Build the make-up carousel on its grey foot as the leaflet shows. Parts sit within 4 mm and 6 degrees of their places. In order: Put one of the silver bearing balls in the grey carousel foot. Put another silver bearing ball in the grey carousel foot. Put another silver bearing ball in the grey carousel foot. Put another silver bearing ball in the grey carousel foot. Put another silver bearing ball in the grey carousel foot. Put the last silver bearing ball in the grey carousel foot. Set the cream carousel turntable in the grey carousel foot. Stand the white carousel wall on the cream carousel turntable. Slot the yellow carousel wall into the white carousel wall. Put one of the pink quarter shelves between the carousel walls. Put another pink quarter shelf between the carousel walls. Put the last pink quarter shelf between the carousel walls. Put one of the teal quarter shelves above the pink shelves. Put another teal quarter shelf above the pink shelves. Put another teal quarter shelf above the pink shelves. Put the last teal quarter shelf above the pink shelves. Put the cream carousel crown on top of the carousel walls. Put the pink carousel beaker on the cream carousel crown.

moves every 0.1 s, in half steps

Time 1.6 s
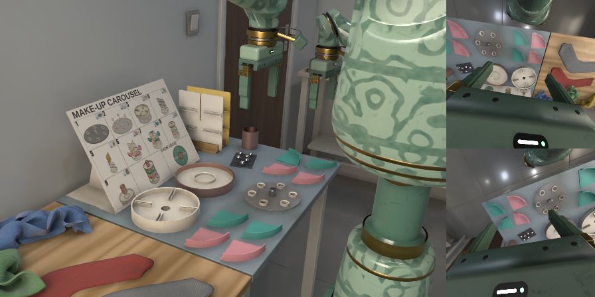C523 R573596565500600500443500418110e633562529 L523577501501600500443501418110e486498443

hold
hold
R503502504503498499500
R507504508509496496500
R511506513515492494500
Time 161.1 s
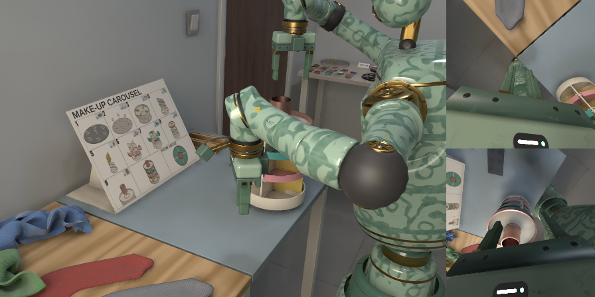C523 R552580572500600498599500517080e588543628 L513621455500600505488495599022e555568392

R538494595
R529496570e565496542
R515498539e537490518 L500500500
hold
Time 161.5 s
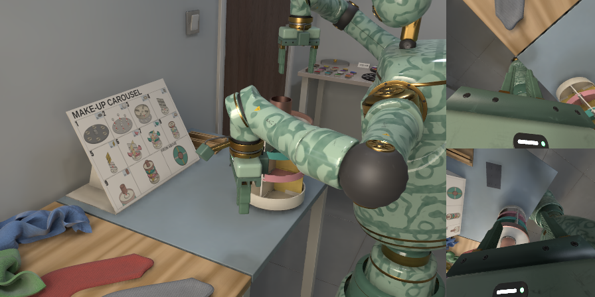C523 R557579585501600498598500517080e602543638 L513620455500600505488495599022e555568392

hold
hold
R502500499
hold
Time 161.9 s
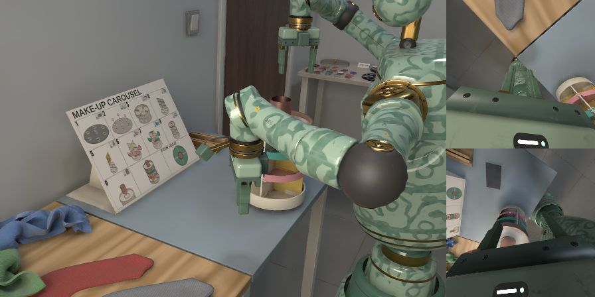C523 R557580585501600499599499517080e601543638 L513621455500600505488495599022e555568392

hold
hold
hold
hold
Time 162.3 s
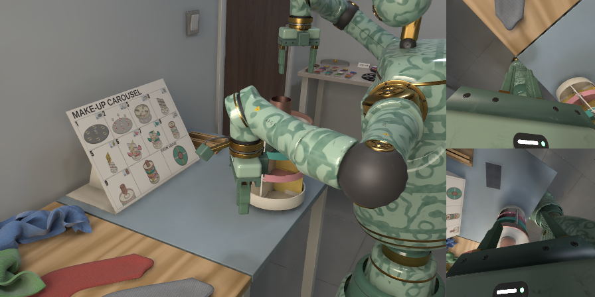C523 R557580585501600499599499517080e602543638 L513621455500600505488495599022e555568392

hold
hold
hold
hold
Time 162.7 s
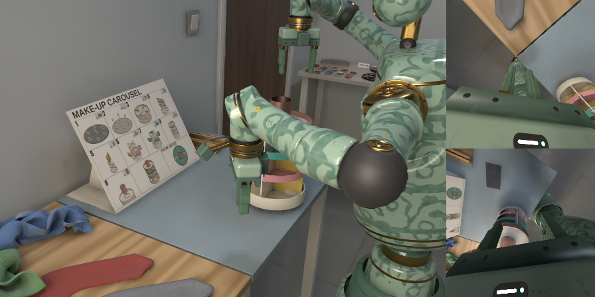C523 R557580585501600499599499517080e602543638 L513621455500600505488495599022e555568392

done
